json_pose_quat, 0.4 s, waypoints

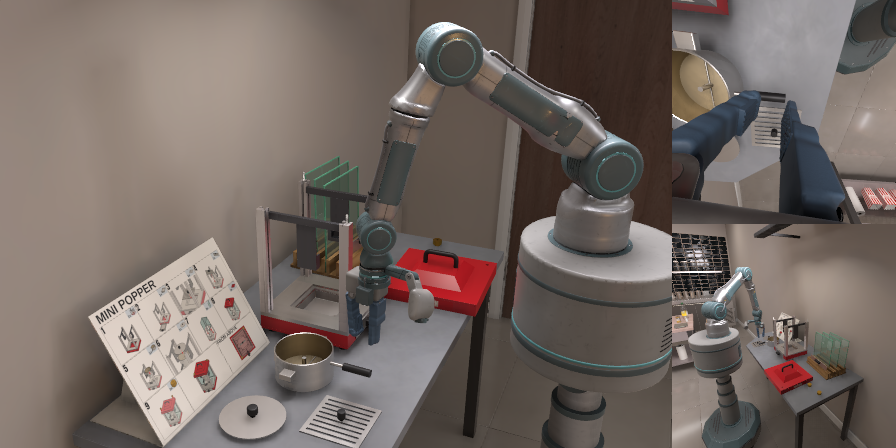R 350 351 143, 1 1 -100, -100 -5 -1, 30. Base. Camera -417 1404 959, 59 -71 -39, -77 -64 0
{"arm": {"position": [0.350, 0.351, 0.143], "rotation": [0.007, -0.726, 0.687, 0.002], "gripper": 0.030}, "base": [0.000, 0.000, 0.000]}

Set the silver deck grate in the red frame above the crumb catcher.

{"arm": {"position": [0.329, 0.433, 0.113], "rotation": [0.003, -0.886, 0.463, 0.002]}}
